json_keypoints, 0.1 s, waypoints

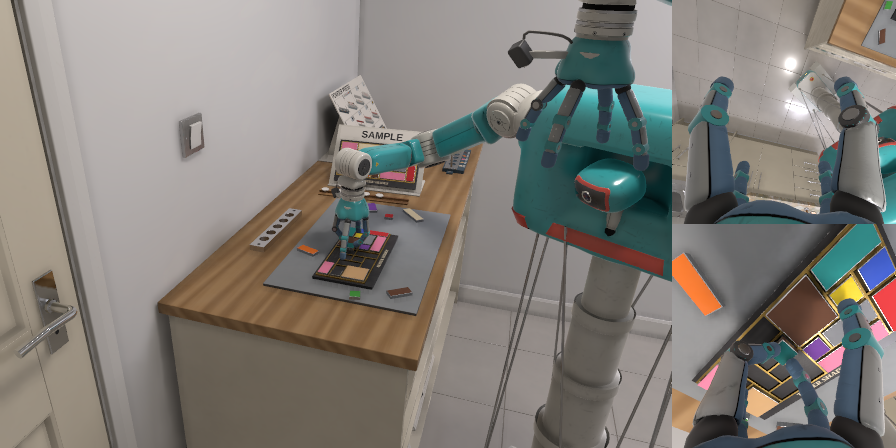R 242 -555 49, -1 0 -100, -49 87 0, 13, tips 0 -14 122, 76 0 122, 0 12 122, -76 0 122. L 481 58 501, 0 0 -100, 0 -100 0, 126, tips 0 73 123, 73 0 123, 0 -73 123, -73 0 123. Base. Camera 1136 318 695, -62 -65 -43, -73 69 2
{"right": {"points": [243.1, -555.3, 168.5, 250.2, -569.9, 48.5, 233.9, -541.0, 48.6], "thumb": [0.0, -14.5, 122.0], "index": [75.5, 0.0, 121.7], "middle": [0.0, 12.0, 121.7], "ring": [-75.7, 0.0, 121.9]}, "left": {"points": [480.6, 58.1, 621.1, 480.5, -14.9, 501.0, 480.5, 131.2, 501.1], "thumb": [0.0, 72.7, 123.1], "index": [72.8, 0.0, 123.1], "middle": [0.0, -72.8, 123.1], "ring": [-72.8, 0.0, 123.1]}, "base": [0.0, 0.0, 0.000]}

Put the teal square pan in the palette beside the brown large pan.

{"right": {"points": [243.8, -553.4, 162.3, 247.8, -562.2, 42.3, 237.9, -544.8, 42.4], "thumb": [0.0, -9.9, 119.9], "index": [75.7, 0.0, 121.9], "middle": [0.0, 4.2, 117.5], "ring": [-75.6, 0.0, 121.9]}, "base": [-0.8, 0.0, -0.001]}
